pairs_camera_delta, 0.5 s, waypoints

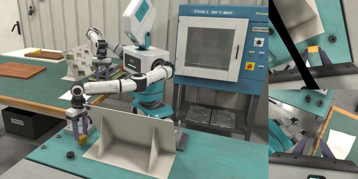R -226 -62 1661, -2 93 36, -98 -8 17, 57. L -273 237 1199, -2 93 37, -57 29 -77, 47. Base. Camera 1622, 1 -93 -37

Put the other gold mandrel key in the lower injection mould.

R: position x=+0 y=+0 z=+0 | L: position x=+15 y=-79 z=-13 rotation rx=-0.6 ry=-1.5 rz=-0.5 grip=-11 | base forward=+0 left=+0 turn_left=+0.0
